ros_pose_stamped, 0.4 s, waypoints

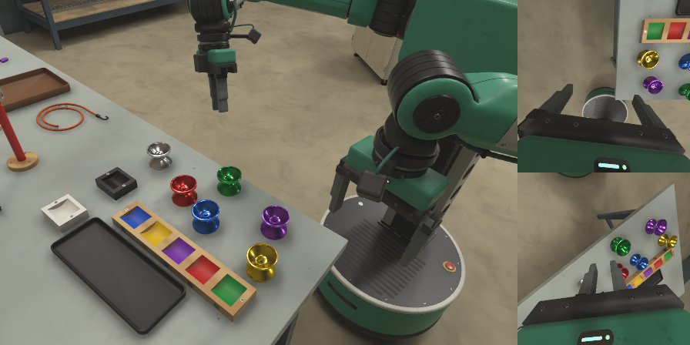R 619 -305 155, 13 33 -93, 19 92 35, 24. L 689 139 200, 0 0 -100, 0 -100 0, 110. Camera 1040 260 569, -54 -54 -65, -75 66 7
right_pose: {position: {x: 0.6190, y: -0.3053, z: 0.1547}, orientation: {x: 0.105, y: 0.978, z: 0.174, w: 0.048}}
right_gripper: {position: 0.0242}
left_pose: {position: {x: 0.6894, y: 0.1395, z: 0.1996}, orientation: {x: -1.000, y: 0.000, z: 0.001, w: 0.001}}
left_gripper: {position: 0.1100}

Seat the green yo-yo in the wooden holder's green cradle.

right_pose: {position: {x: 0.6285, y: -0.2753, z: 0.0982}, orientation: {x: 0.224, y: 0.899, z: 0.364, w: 0.098}}
left_pose: {position: {x: 0.6894, y: 0.1393, z: 0.1995}, orientation: {x: -1.000, y: 0.000, z: 0.000, w: 0.000}}
